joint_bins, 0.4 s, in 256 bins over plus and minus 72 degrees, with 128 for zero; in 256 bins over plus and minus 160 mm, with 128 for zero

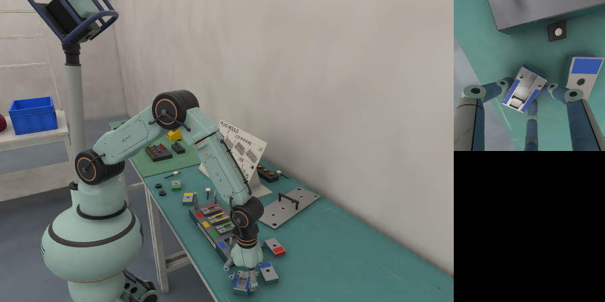R joints 54 45 97 10 34 -19, 288 -431 23, 0 0 -100, 73 -68 0, 38, tips 0 -38 147, 15 16 143, -15 16 143. Torso joints 280. Base. Camera -96 -1035 765, 44 81 -39, 88 -48 -2

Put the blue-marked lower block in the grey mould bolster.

129 113 130 125 141 126 42 128 128 128 131 127 128 125 127 129 128 128 128 128
